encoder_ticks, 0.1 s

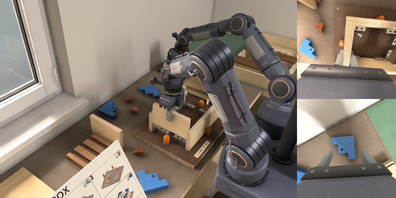R joints 12 55 2 58 -37 43 31, 699 -365 65, 37 -17 -91, -40 -92 0, 87. L joints -10 23 10 112 -28 55 38, 399 128 141, 0 0 -100, 0 -100 0, 18. Torso joints 462. Base. Camera -67 907 908, 48 -64 -60, -80 -60 1
2185,2676,2069,2711,1625,2535,2396,87,1931,2314,2160,3320,1727,2679,2480,18,462,0,0,2048

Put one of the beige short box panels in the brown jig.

2185,2676,2069,2711,1625,2535,2396,87,1931,2320,2158,3324,1723,2669,2483,7,462,0,0,2048
